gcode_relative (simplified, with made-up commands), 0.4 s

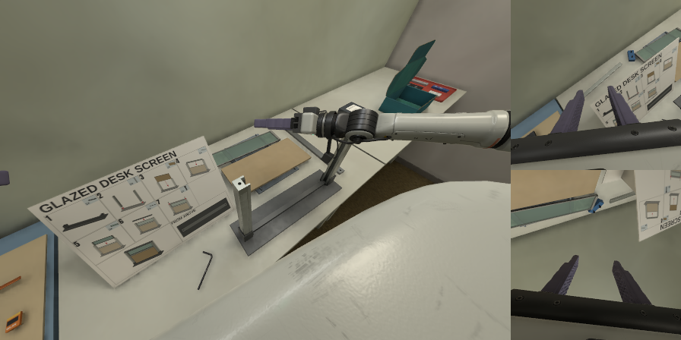R 525 -277 259, 80 51 -32, -29 79 54, 70. L 492 284 358, 61 -24 -75, -37 -93 -1, 50. Base. Head -28 50. Camera 138 -36 577, 57 -30 -77, -47 -88 0

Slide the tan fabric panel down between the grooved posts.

T1 G91 G1 X8.1 Y14.1 Z-16.4 A11.5 B3.0 C-5.2 S70.3
